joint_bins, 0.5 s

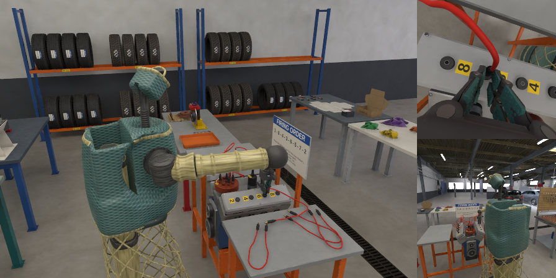R joints 98 25 60 90 -82 -62 162, 790 -37 84, 1 4 -100, -98 17 0, 15. Torso joints 828. Base. Camera -282 -1453 1128, 39 84 -37, 90 -43 -1

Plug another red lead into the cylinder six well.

123 123 129 122 126 128 129 2 126 128 128 128
